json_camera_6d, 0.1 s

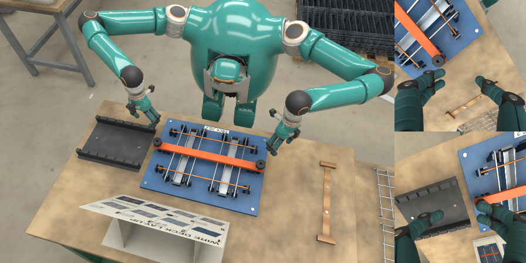R -205 -44 1137, 3 57 82, 86 40 -31, 56, tips 0 -37 135, 12 36 135, -12 37 135. L 298 50 1029, 3 57 82, 84 -46 29, 56, tips 0 37 145, 12 -35 146, -12 -36 147. Base. Camera 1045, -4 -57 -82
{"right": {"position": [-0.205, -0.044, 1.137], "rotation": [0.504, -0.715, 0.484, 0.863, 0.398, -0.311], "gripper": 0.056, "thumb": [0.000, -0.037, 0.135], "index": [0.012, 0.036, 0.135], "middle": [-0.012, 0.037, 0.135]}, "left": {"position": [0.298, 0.050, 1.029], "rotation": [-0.548, -0.680, 0.487, 0.836, -0.465, 0.291], "gripper": 0.056, "thumb": [0.000, 0.037, 0.145], "index": [0.012, -0.035, 0.146], "middle": [-0.012, -0.036, 0.147]}, "base": [0.000, 0.000, 0.000]}

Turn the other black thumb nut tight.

{"done": true}
